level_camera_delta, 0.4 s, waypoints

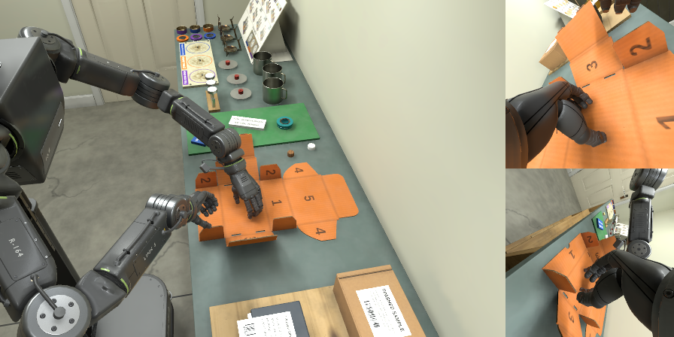R -128 787 642, 50 86 8, -15 0 99, 27, tips 13 19 105, 17 58 105, 4 59 105, -10 59 102, -23 60 92. L -39 874 751, 0 100 -1, -60 1 80, 54, tips 12 -5 104, 17 -73 106, 3 -72 105, -10 -74 102, -23 -74 92. Base. Camera 889, -1 69 72, 100 2 0

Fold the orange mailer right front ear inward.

R494552501500500500483t501509498i500494499m500497500r500499500l500500500 L499515501500500501502t500497500i500498500m500493501r500500500l500498499 B500500500
